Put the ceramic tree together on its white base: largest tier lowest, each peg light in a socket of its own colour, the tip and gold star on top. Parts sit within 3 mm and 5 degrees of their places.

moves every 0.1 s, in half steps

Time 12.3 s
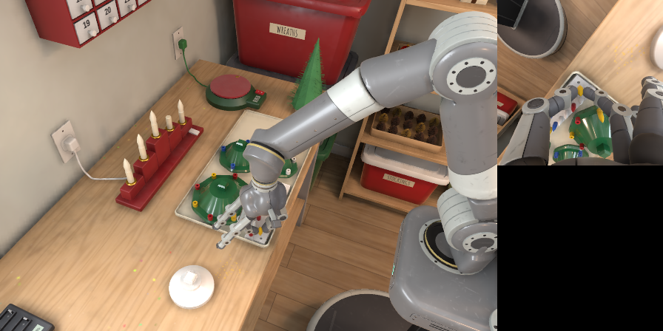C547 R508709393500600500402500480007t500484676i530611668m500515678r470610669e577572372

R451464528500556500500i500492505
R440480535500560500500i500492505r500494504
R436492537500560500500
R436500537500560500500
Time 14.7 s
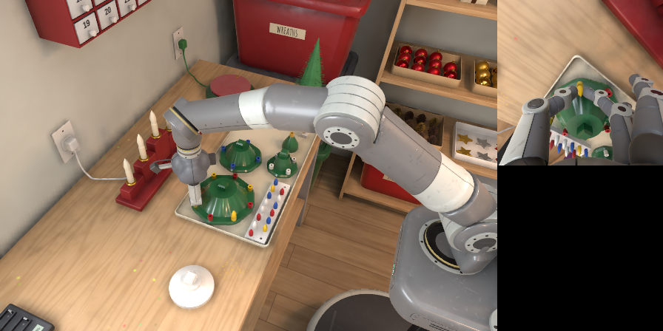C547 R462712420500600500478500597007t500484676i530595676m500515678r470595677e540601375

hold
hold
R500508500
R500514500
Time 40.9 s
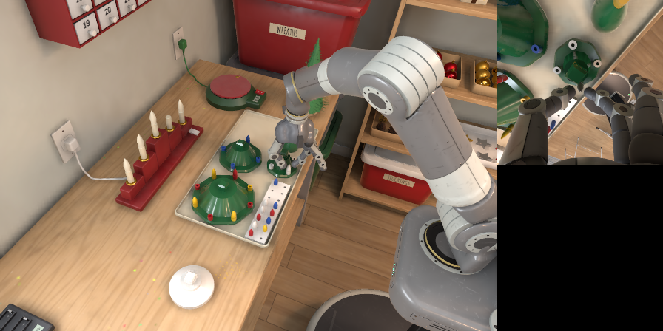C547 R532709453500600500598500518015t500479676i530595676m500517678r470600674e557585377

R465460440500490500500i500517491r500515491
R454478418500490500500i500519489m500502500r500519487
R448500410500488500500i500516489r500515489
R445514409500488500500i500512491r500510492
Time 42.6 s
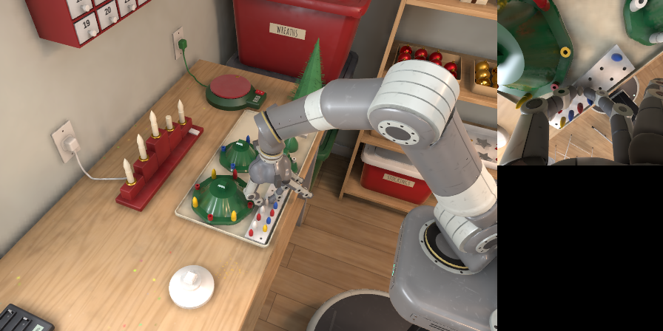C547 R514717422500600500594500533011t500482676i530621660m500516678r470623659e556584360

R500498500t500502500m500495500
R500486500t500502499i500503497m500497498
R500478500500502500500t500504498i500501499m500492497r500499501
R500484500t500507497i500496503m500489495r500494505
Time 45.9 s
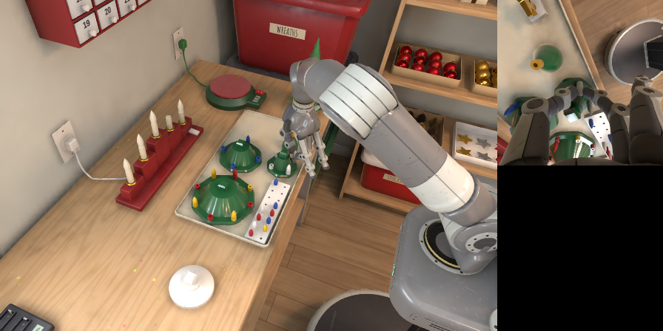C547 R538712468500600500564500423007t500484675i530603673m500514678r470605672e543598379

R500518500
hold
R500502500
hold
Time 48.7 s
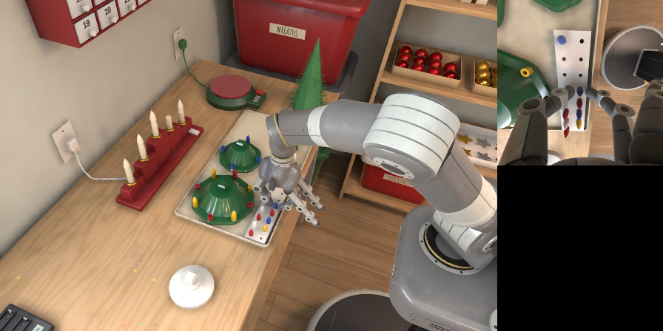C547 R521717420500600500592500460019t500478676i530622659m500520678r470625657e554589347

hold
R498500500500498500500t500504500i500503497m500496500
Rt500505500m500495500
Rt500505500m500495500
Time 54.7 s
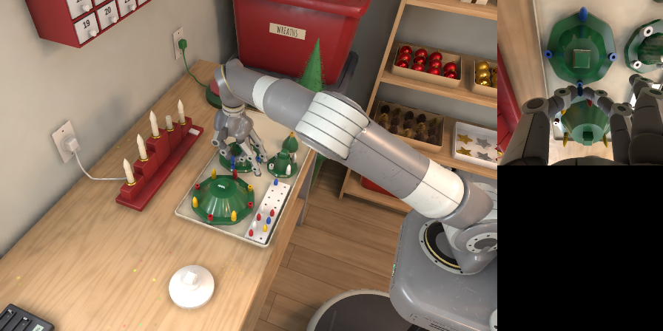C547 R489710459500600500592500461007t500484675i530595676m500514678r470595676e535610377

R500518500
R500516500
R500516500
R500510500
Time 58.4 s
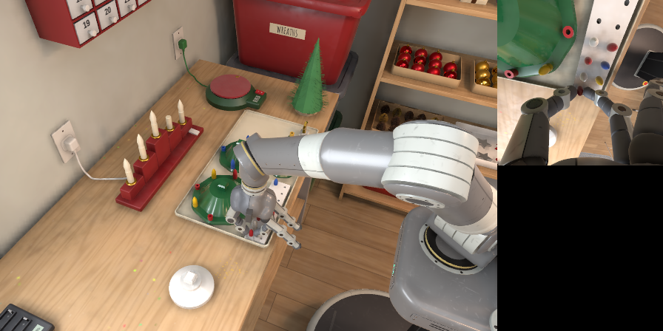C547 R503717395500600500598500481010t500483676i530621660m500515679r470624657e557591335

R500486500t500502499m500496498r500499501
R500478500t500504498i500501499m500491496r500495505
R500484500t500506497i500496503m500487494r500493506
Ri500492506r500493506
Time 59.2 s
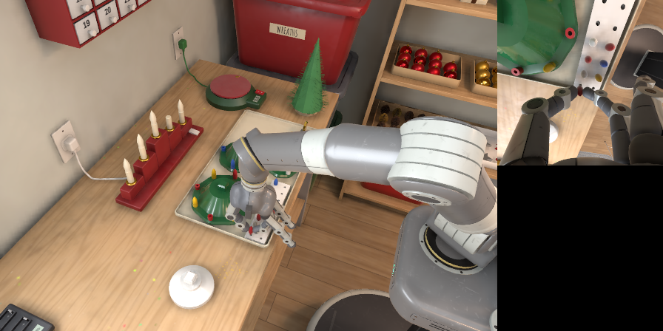C547 R502713396500600500598500481007t500484675i530606672m500514678r470611668e558589335

R467468516500496500500i500502498r500492505
R439468527500494500500r500493504
R416474538500492500500r500492504
R404484543500490500500
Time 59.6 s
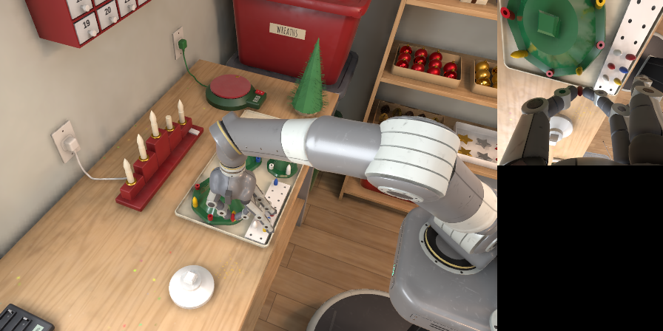C547 R488706402501600500599499486007t500484675i530602674m500514678r470602673e553592340

R408492541500490500500i500505497r500494503
R431504531500494502500r500494503
R457512520500496502500
R480510509
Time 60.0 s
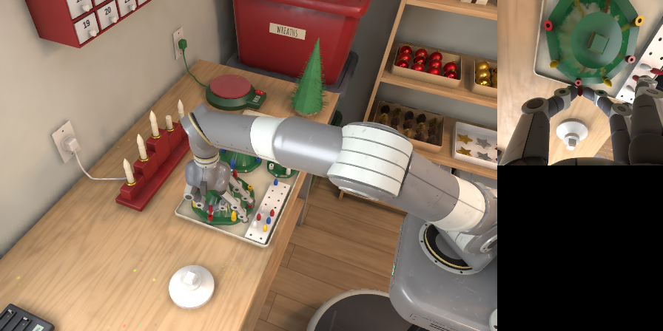C547 R474708408501600500600499491007t500484675i530607671m500514678r470596676e542601347

hold
hold
hold
R500508500
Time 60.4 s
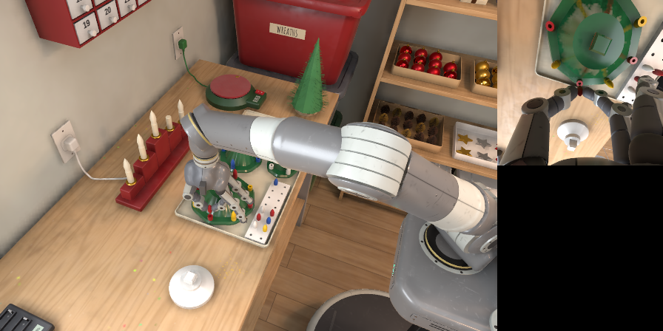C547 R474708408500600500600500491007t500484675i530608671m500514678r470595676e542601347

R500518498
R500520498
R500518500
R500518502
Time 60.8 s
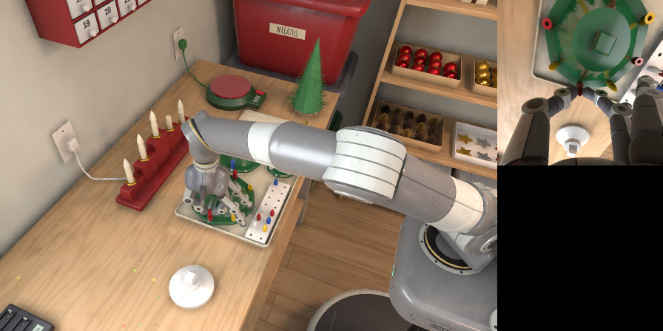C547 R474712408500600500600500491007t500484675i530608671m500514678r470595676e541603347

R500516500
R500510500
hold
hold
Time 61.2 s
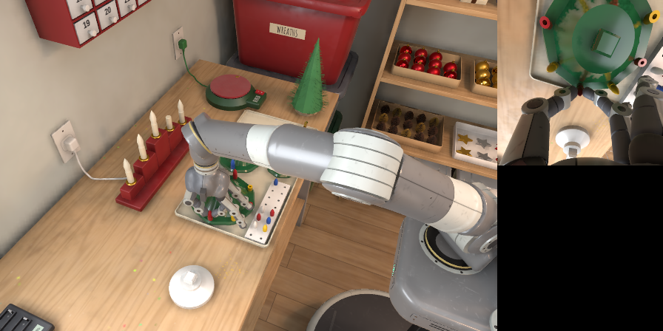C547 R474714408500600500600500491007t500484675i530608671m500514678r470595676e540604347

Rt500505498m500491497
R502498500t500502499m500497499
Rt500499500m500501500
R500498500t500498500m500502500
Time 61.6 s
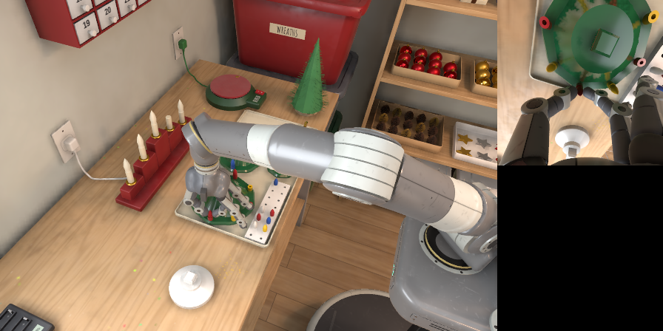C547 R474714408500600500600500491010t500483676i530608671m500515678r470595676e540604347

R500488500t500497500m500503500
R502472500500496500500t500497500m500503500
R520454495500486500500t500497500i500501499r500502499
R542444490500476500500i500508494m500502500r500515492
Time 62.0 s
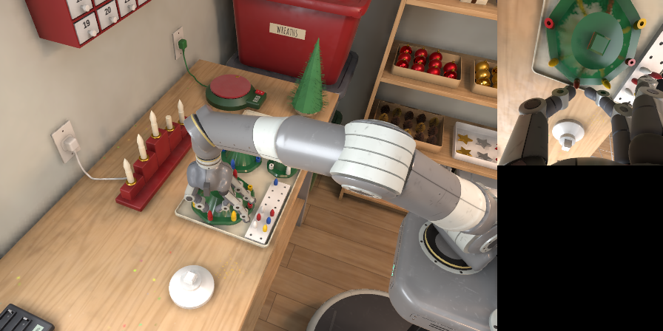C547 R476708408500600500600500495015t500480676i530608671m500518678r470595676e543600347

R567460485500472500500t500498500i500511492r500522487
R587486482500470500500i500511492m500501500r500523485
R595508479500468500500m500501500
R595518479500468498500i500509492r500510492
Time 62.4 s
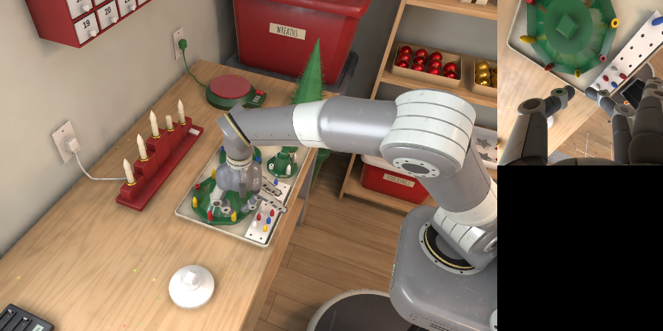C547 R496704403499600500598501522018t500478676i530617663m500519678r470619661e558586345

R593524479500468498500i500505495
R587530482500470498500i500506494r500504497
R561540487500478498500
R532544492500486498500
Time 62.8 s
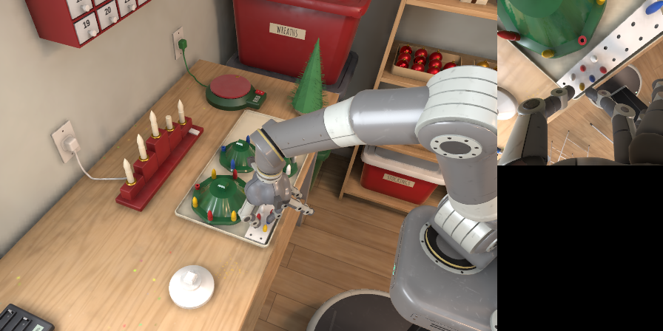C547 R512712400499600500591501540019t500478676i530623657m500520678r470624658e567579347

R512540497i500502499
R504528500r500501499
R502512500
R500504500500500500500
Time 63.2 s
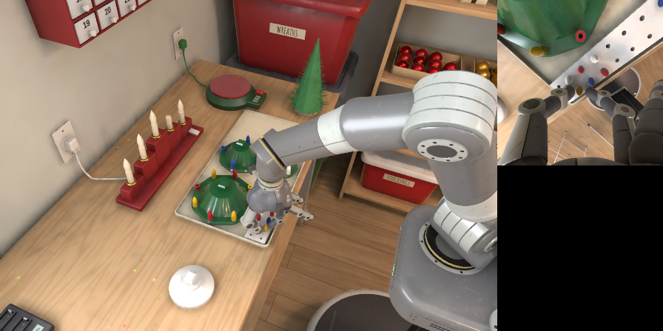C547 R513717399500600500591500542019t500478676i530625656m500520678r470623658e564581348

Rr500502498
hold
Rt500504500m500496500
Rm500495500r500502498
R498498502500498500500t500504500m500495500
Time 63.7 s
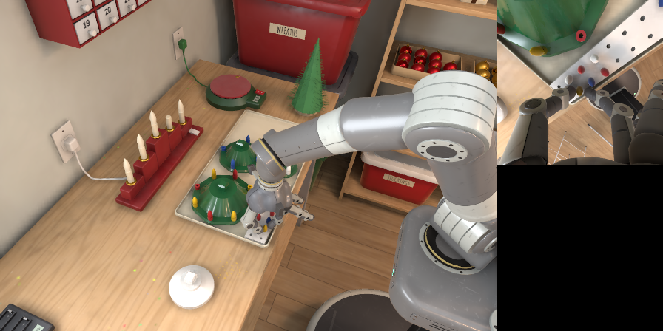C547 R513717399500600500591500542012t500481676i530625657m500516678r470623659e564581348

Rt500504500m500495500
R500498500t500504500m500495500
R500488498t500501500m500498499
R500478500500502500500t500503499i500498501m500494497r500501499
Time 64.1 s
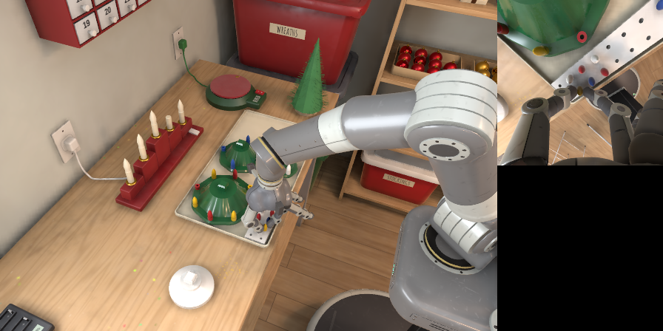C547 R512715399500600500590500543009t500482676i530625657m500515679r470622659e565580348

R500482500t500505497i500495505m500490495r500497502
Rt500507497i500492507m500488495r500493506
Ri500492506m500489496r500492506
Rt500507498i500492506m500489496r500494505
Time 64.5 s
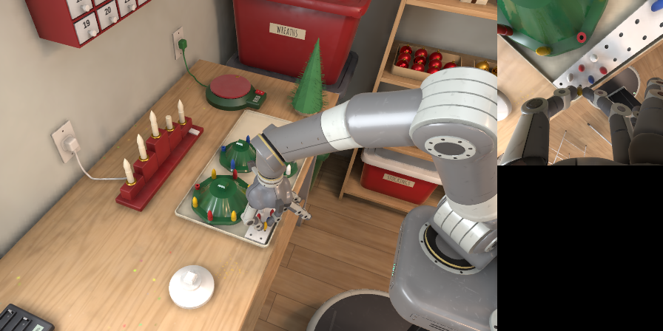C547 R512714399500600500591500542007t500483675i530616664m500513678r470613666e566579348

R500496502500502500500i500492506r500495504
R498478506500512500500i500492505r500494504
R497458516500526500500t500507497i500492505r500496503
R488456545500544500500i500492505r500498501
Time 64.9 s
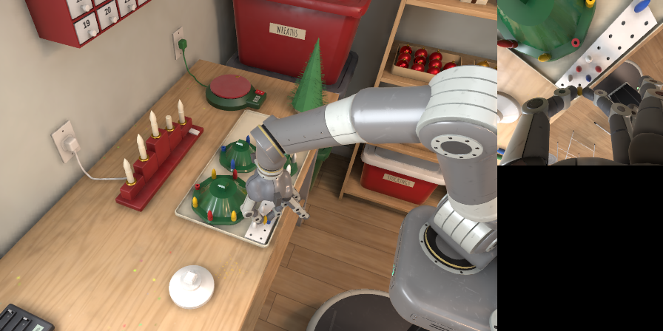C547 R512707402500600500596500528007t500483676i530607670m500514678r470606672e568578347

R478466575500558500500i500492505
R473488593500562500500i500492504
R473504597500562500500
R475512597500562500500
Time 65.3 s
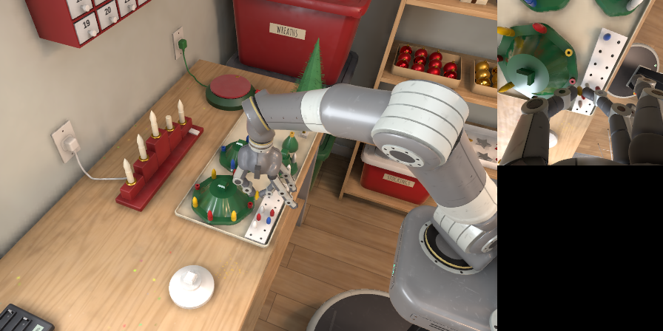C547 R506705422500600500598500481007t500483675i530598675m500514678r470603673e556586350

R474514591500560500500i500496502
R480514573500546502500
R486510549502530502500
R495502522502516502500
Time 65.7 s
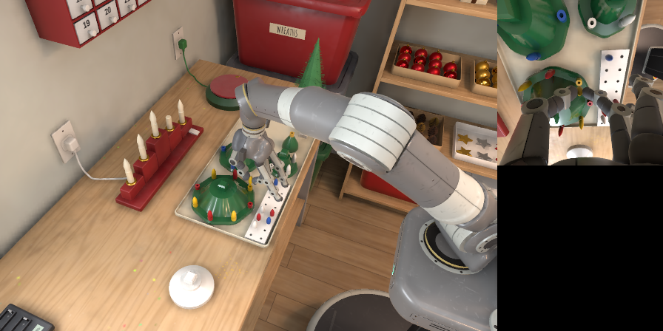C547 R503708436500600500588500452007t500483675i530595676m500514678r470603673e544596357

R498500504
hold
R500500500
R500500500
R502508498
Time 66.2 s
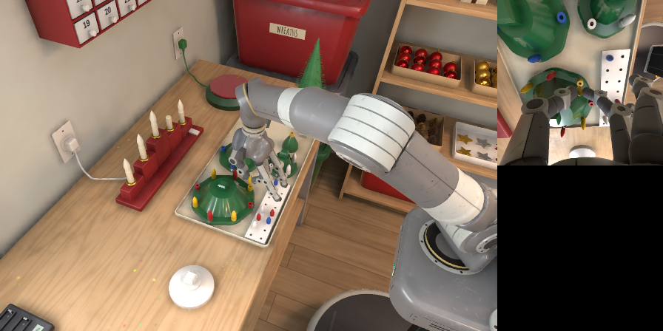C547 R502708437500600500587500451007t500483675i530595677m500514678r470603673e544597357

R504516498
R502518500
R500516500
R500510500
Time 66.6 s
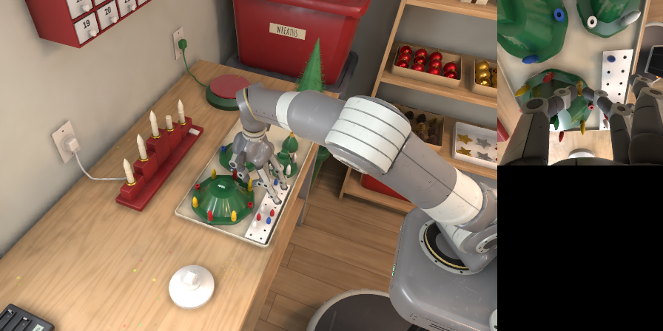C547 R503711436500600500587500451007t500484675i530595677m500514678r470603673e543598357

hold
hold
R502498498
R502490498
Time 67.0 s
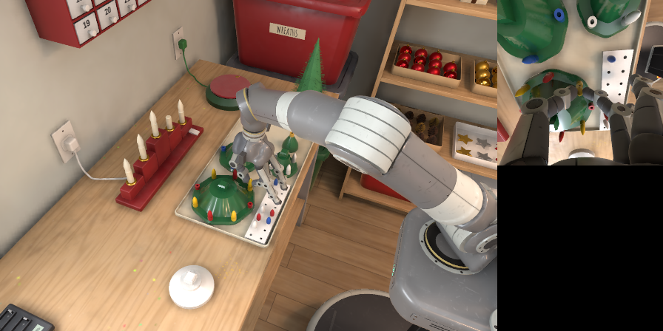C547 R503711436500600500587500451007t500483675i530595677m500514678r470603673e543598357

R500484500
R500480500
R500488500
R500496500
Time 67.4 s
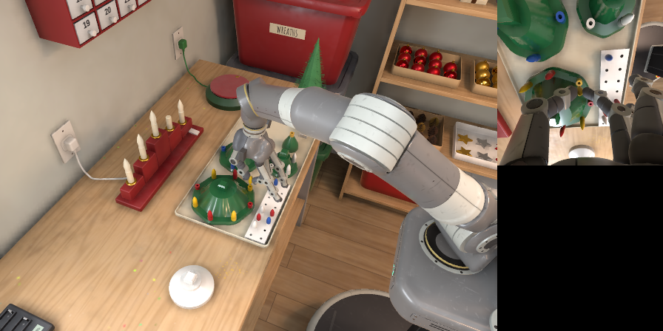C547 R503708436499600500587501451007t500483675i530595677m500514678r470603673e544596357

hold
hold
R500508502
R500516502
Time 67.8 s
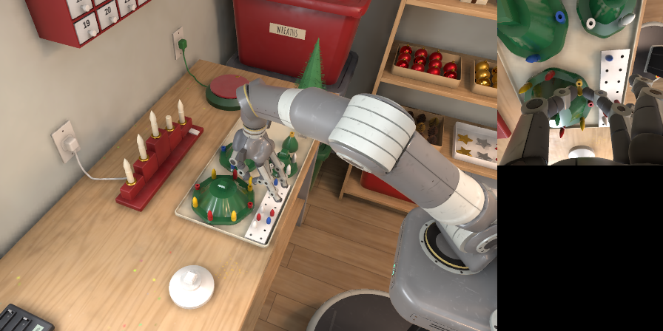C547 R503709436500600500587500451007t500483675i530595677m500514678r470603673e544597357

R500520502
R502518500
hold
R500502500
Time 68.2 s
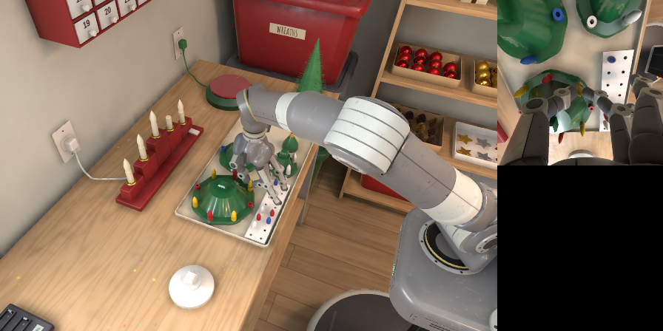C547 R503712436500600500587500451007t500483675i530595677m500514678r470603673e543598357

hold
hold
R500508500
R500514500
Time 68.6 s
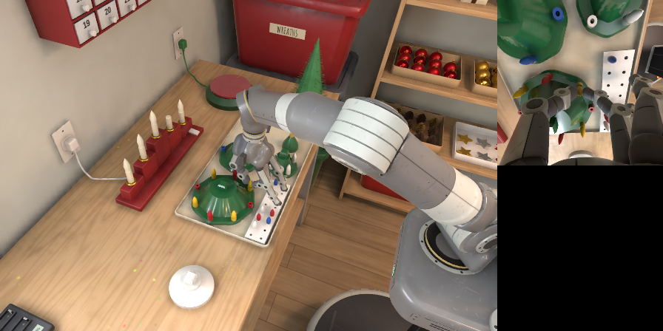C547 R503713436500600500587500451007t500483675i530595677m500514678r470603673e542598358

R500512500
R500504500
hold
hold
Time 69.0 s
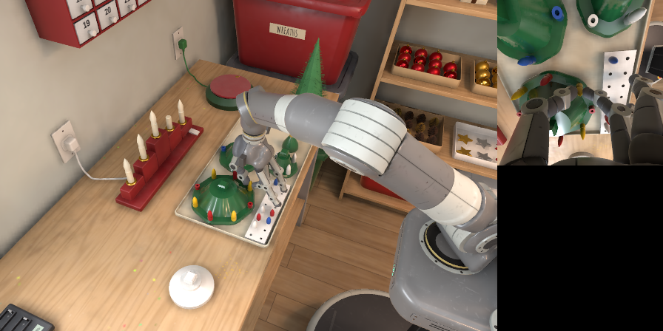C547 R503714436500600500587500451007t500484675i530595677m500514678r470603673e542599358

R500500500t500503499m500494498r500503498
Rt500499500m500499500r500501500
R500500500t500498500m500502500
R500498500t500497500m500503500
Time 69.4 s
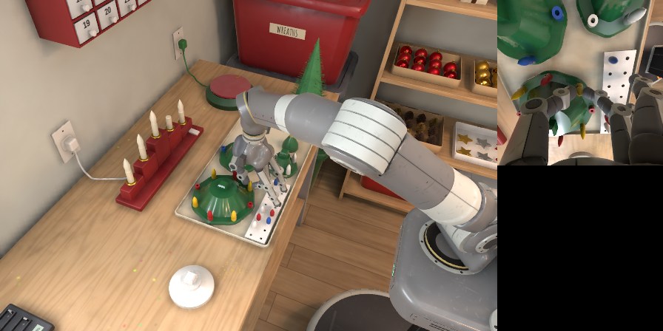C547 R503714436500600500587500451010t500482675i530595677m500515678r470603674e542599358

R500486500t500497500m500504500
R502472494500498500500t500497500i500502499m500504500
R504460468500490500500t500498500i500515492r500510493
R505458438500482500500i500522487m500502500r500513491
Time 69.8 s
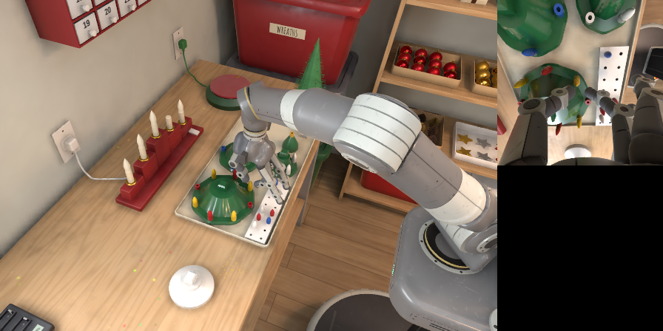C547 R503707432499600500590501456017t500479675i530602673m500519678r470607671e545595355

R508476414500476498500t500499500i500522486r500516488
R509498401500476498500i500514490m500501500r500512490
R509514399500476498500i500510492r500509492
R509522403500476500500r500506495
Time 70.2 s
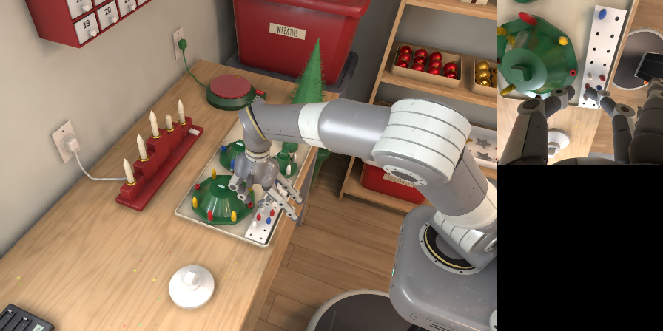C547 R505707411500600501596500473019t500478676i530621660m500520678r470622659e556588344

R506536428498482500500i500504496
R504546458498488498500i500502498
R501542484
R502528494
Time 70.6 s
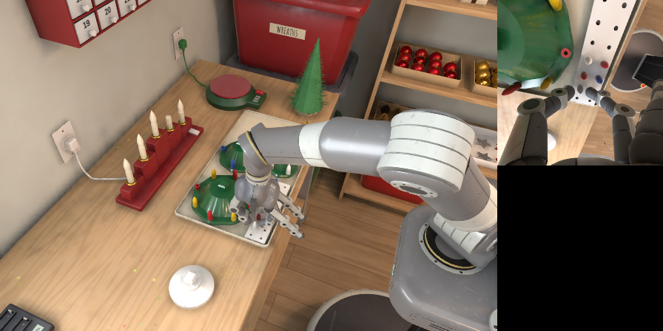C547 R506716402501600500598499480019t500478676i530624657m500520678r470624657e556589339

R502512500i500501499
hold
hold
R500500500
Rt500503500m500496500
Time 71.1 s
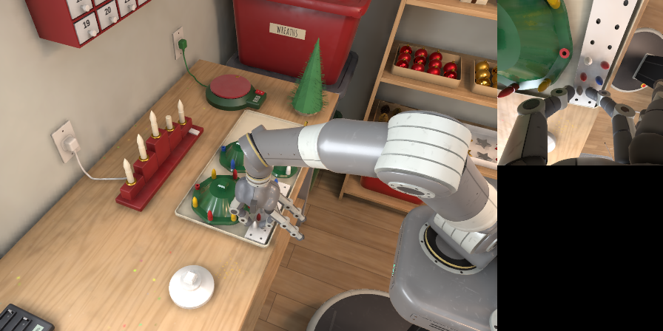C547 R506717402500600500598500480019t500478676i530625657m500520678r470624657e555590339

R500500500500498500500t500504500m500495500
Rm500495500
Rt500504500m500495500
R500498500t500504500m500495500
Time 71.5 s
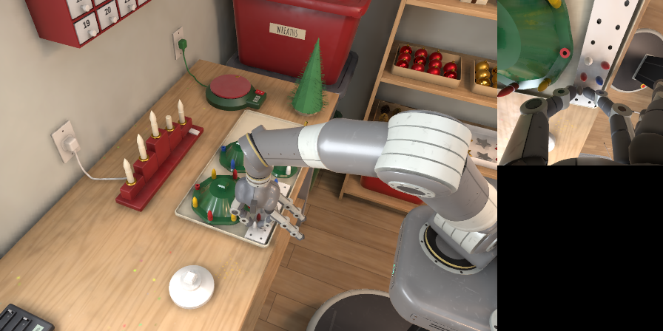C547 R506717402500600500598500481010t500482676i530625657m500515678r470624657e555590339

R500488500t500499500m500499499
R500478500t500502499i500498502m500495498r500499501
R500482500500502502500t500505498i500494505m500491496r500494505
Rt500508497i500493506m500488495r500493506
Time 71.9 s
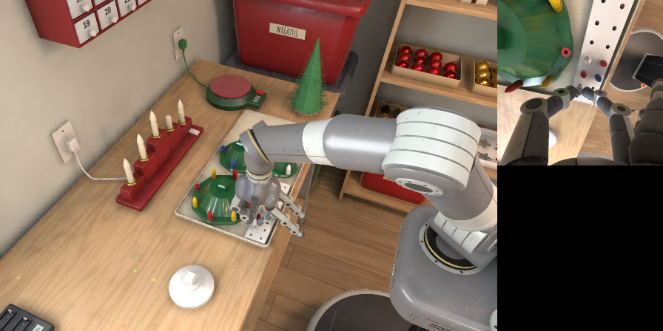C547 R506714402500600500598500480008t500482676i530622659m500513678r470622660e557588339

Ri500492506r500492506
Ri500492506r500492506
R500496502i500492506r500492506
R500476506500498498500i500492505r500492505
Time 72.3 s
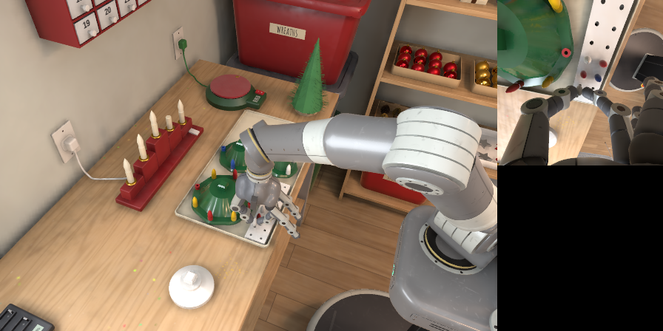C547 R506713402500600500598500480007t500483675i530612666m500513678r470612667e558588339

R503454516500494500500i500492505r500492505
R512442541500492500500i500492505r500492505
R519442569500490500500i500492505r500492505
R522454587500490500500i500492505r500492505
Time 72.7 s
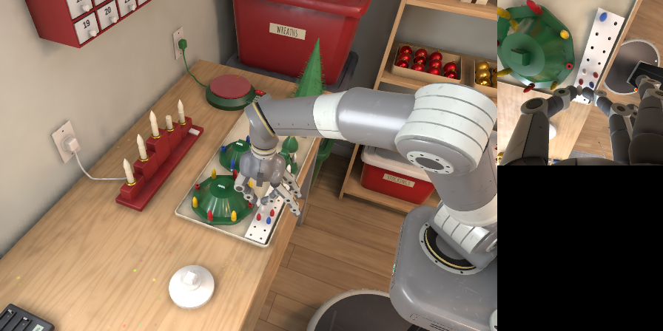C547 R508702411500600500599500486007t500483675i530604672m500513678r470604672e562583344

R527466597500490500500i500492504r500493503
R527474599500490498500
R527480601500490498500
R525482601500490500500i500497501r500497501
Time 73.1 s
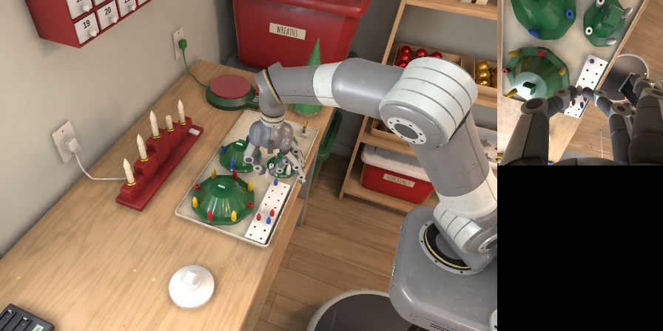C547 R515695435500600500600500495007t500483675i530596675m500513678r470597675e560582357

R527480601500490500500
R527480601500490500500
R527486599502490502500
R527498599502490502500
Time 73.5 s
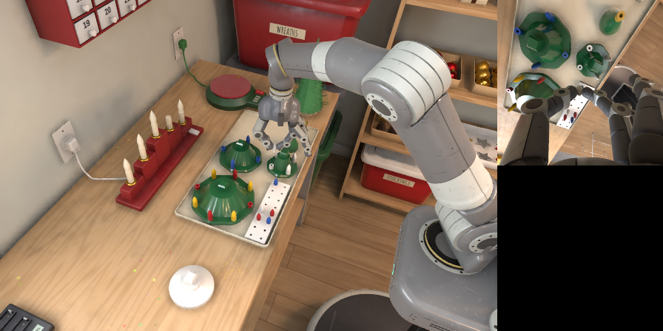C547 R521692457500600500600500503007t500483675i530595676m500513678r470595676e557584372

R527516595500490500500
R520548579500490500500
R513570557502490500500
R507566530
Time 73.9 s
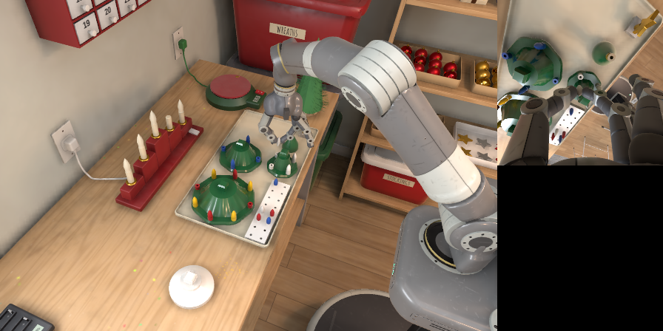C547 R525703473501600499599499510007t500483675i530595676m500513678r470595676e551591386

R502550510502496502500
R500526498
R502508498
hold
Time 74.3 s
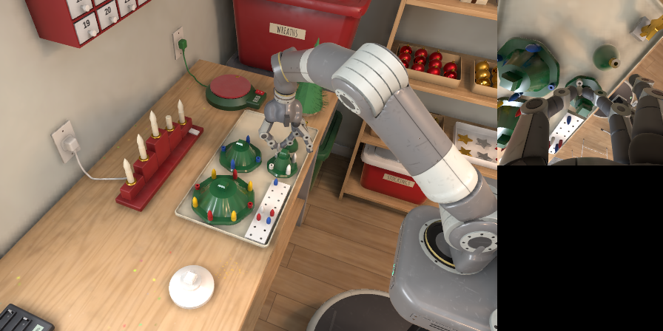C547 R525708473500600500599500512007t500483675i530595676m500513678r470595676e550594389

hold
R500508500
R500516500
R500518500
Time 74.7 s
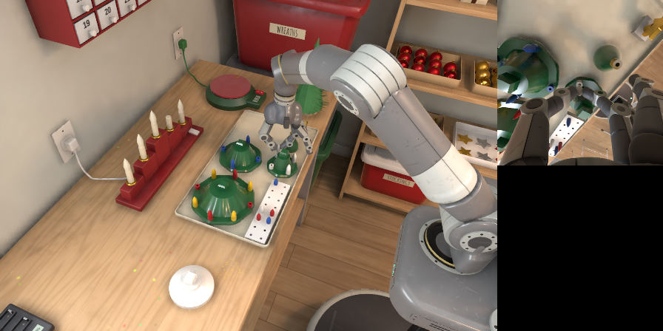C547 R525709473500600500599500512007t500483675i530595676m500513678r470595676e549594389

R500516498
R500510498
R500504500
hold
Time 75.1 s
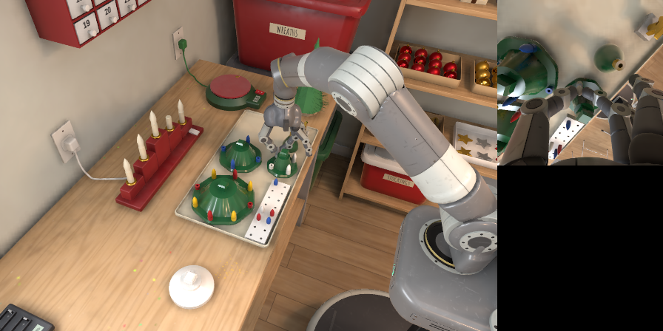C547 R525712473500600500599500512007t500483675i530595676m500513678r470595676e548595389

hold
R500508500
R500514500
R500510500
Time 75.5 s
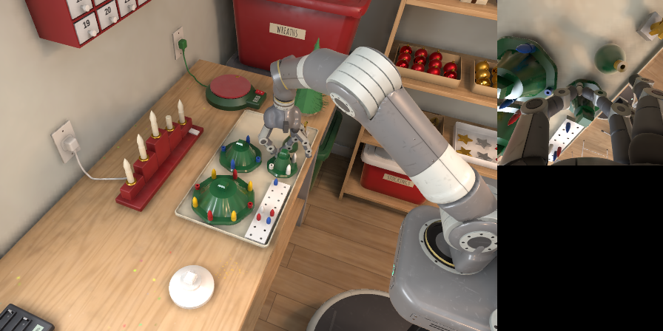C547 R525714473500600500599500512007t500483675i530595676m500513678r470595676e548596390

hold
hold
Rt500504499m500495499
R500498500t500501500m500499500
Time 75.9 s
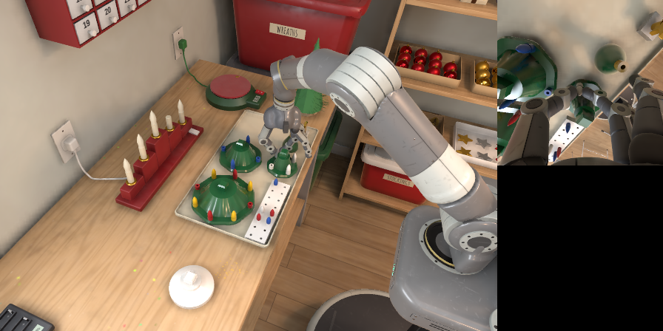C547 R525714473500600500599500512008t500483675i530595676m500513678r470595676e548596390

Rt500498500m500501500
R500498500t500497500m500502500
R500488500t500496499m500503499
R500470498t500497500
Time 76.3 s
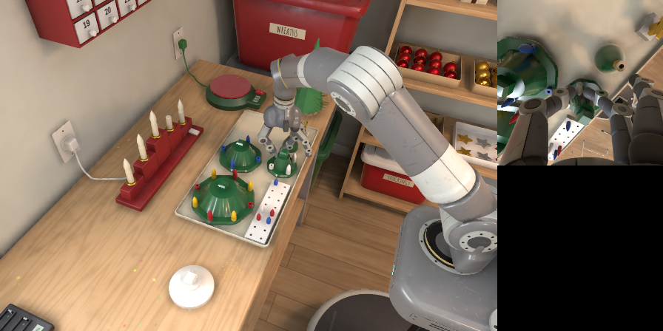C547 R525712473500600500599500512013t500480675i530595676m500516678r470595676e548595390

R500444494i500510495m500504500r500510495
R499428486i500517491r500517491
R496436458i500517491r500517491
R492462426i500516490m500502500r500516490
